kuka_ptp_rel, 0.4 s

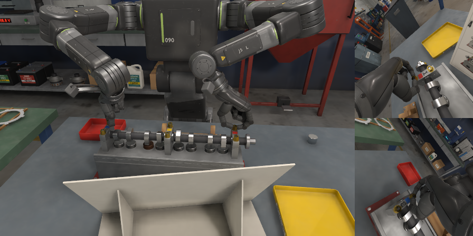R joints 96 25 -111 83 113 -106 -156, 415 -185 160, -1 0 -100, -86 -51 0, 2, tips 18 34 106, 19 57 108, 6 45 62, -10 42 56, -22 42 51. L joints 100 29 -115 107 84 -104 167, 411 205 160, 0 0 -100, 1 -100 0, 2, tips 19 -34 106, 20 -57 108, 6 -45 62, -10 -43 55, -22 -42 51. Torso joints 344. Base. Camera 1079 128 582, -86 -13 -50, -13 99 -2

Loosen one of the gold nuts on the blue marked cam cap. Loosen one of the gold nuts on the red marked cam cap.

R: PTP_REL {A1 -1.12, A2 2.07, A3 1.80, A4 -3.23, A5 5.95, A6 1.92, A7 11.19}
R: GRIP(6.0)
R: SET_thumb({thumb_x 0.7, thumb_y -15.3, thumb_z 6.9})
R: SET_index({index_x -2.6, index_y 15.0, index_z 9.0})
R: SET_ring({ring_x 0.2, ring_y -1.1, ring_z 0.1})
L: PTP_REL {A1 2.59, A2 2.02, A3 -2.58, A4 6.58, A5 -7.59, A6 3.86, A7 -10.69}
L: GRIP(6.0)
L: SET_thumb({thumb_x -0.9, thumb_y 16.4, thumb_z 7.3})
L: SET_index({index_x -2.2, index_y -15.4, index_z 8.4})
SET_torso({t1 -1.9})
